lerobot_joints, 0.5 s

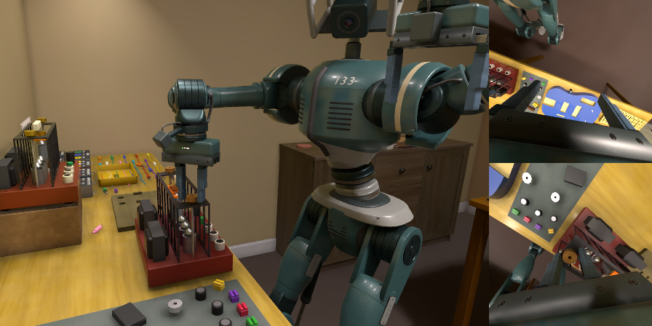R joints 87 16 -83 87 -94 96 31, 470 -24 186, 0 0 -100, 64 -77 0, 33. L joints 23 126 11 123 -42 99 -148, 252 332 408, 0 0 -100, 0 100 0, 110. Torso joints 419. Base. Camera 767 612 437, -54 -80 -25, -83 56 2
{"right_j1.pos": 86.6, "right_j2.pos": 16.5, "right_j3.pos": -82.9, "right_j4.pos": 87.5, "right_j5.pos": -93.5, "right_j6.pos": 96.3, "right_j7.pos": 30.6, "right_grip.pos": 30, "left_j1.pos": 23.0, "left_j2.pos": 125.9, "left_j3.pos": 10.7, "left_j4.pos": 122.6, "left_j5.pos": -41.9, "left_j6.pos": 98.5, "left_j7.pos": -147.6, "left_grip.pos": 100, "t1.pos": 418.9, "forward.pos": 0.0, "left.pos": 0.0, "turn_left.pos": 0.0}

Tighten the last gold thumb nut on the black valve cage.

{"right_j1.pos": 87.2, "right_j2.pos": 16.6, "right_j3.pos": -83.9, "right_j4.pos": 87.5, "right_j5.pos": -92.9, "right_j6.pos": 95.4, "right_j7.pos": -30.2, "right_grip.pos": 30, "left_j1.pos": 23.0, "left_j2.pos": 125.9, "left_j3.pos": 10.7, "left_j4.pos": 122.6, "left_j5.pos": -41.9, "left_j6.pos": 98.5, "left_j7.pos": -147.7, "left_grip.pos": 100, "t1.pos": 418.9, "forward.pos": 0.0, "left.pos": 0.0, "turn_left.pos": 0.0}
